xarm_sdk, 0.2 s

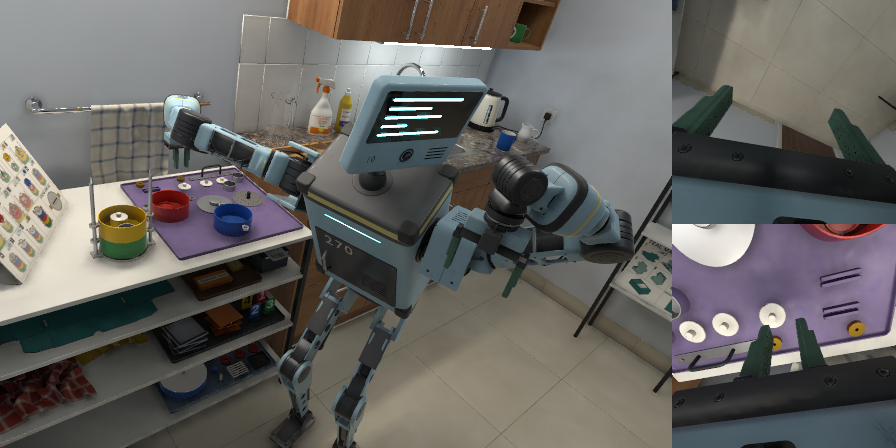R 11 -792 118, 0 1 -100, 96 -29 0, 27. L 305 342 425, 0 0 -100, 0 100 0, 110. Base. Camera 1134 427 921, -78 -38 -50, -53 82 20
right.set_servo_cartesian([10.8, -792.2, 117.8, -179.9, -0.4, 73.1])
right.set_gripper_position(211)
left.set_servo_cartesian([304.6, 341.6, 425.3, -179.9, -0.1, 180.0])
left.set_gripper_position(850)
base.move(0.0, 0.0, 0.0)

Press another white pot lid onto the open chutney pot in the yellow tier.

right.set_servo_cartesian([-17.6, -803.2, 98.4, -179.9, -0.1, 73.1])
right.set_gripper_position(215)
left.set_servo_cartesian([304.7, 341.5, 425.4, -180.0, -0.1, 180.0])
base.move(-0.1, 0.1, 0.0)
